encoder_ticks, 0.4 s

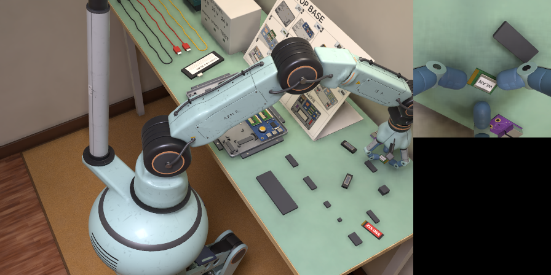R joints 36 42 70 8 59 -122, 480 -362 8, 0 0 -100, 12 99 0, 33, tips 0 -25 133, 21 12 133, -21 12 133. Torso joints 153. Base. Camera -512 -629 1199, 44 45 -78, 71 -70 0
2459,2523,2845,2135,2719,656,33,0,-25,133,21,12,133,-21,12,133,153,0,0,2048

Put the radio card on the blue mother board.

2458,2529,2849,2138,2706,654,33,0,-25,134,21,12,132,-21,12,133,153,0,0,2048
